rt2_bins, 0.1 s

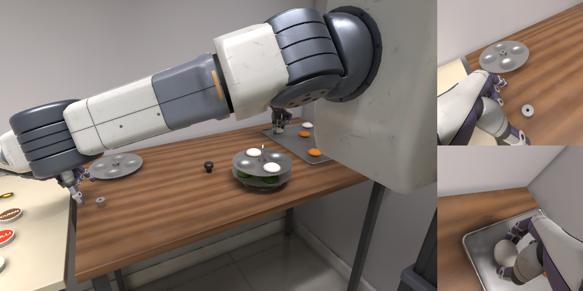R 728 -280 28, 0 0 -100, 50 -87 0, 47, tips 15 14 124, 24 76 125, 6 76 125, -10 41 61, -21 40 55. L 546 540 61, -12 -43 -89, -96 27 0, 71, tips 15 12 123, 15 -105 124, 6 -43 75, -10 -41 66, -21 -39 59. Base. Camera -208 463 484, 83 -38 -42, -43 -90 -3

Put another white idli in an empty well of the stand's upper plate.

0 120 138 136 128 128 135 170 128 128 128 128 128 128 128 128 128 128 128 128 128 128 128 128 128 128 128 128 128 65 128 128 128 128 128 128 128 128 128 128 128 128 128 128 128 128 128 128
